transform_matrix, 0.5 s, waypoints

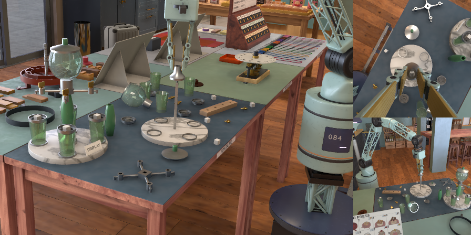R 463 -716 283, 14 0 -99, 0 -100 0, 29. Camera 2210 -547 738, -93 -9 -36, -11 99 5
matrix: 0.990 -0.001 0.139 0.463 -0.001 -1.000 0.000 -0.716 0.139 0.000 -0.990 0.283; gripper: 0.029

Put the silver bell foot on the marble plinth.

matrix: 0.990 -0.002 0.138 0.462 -0.002 -1.000 -0.001 -0.716 0.138 0.001 -0.990 0.149; gripper: 0.026
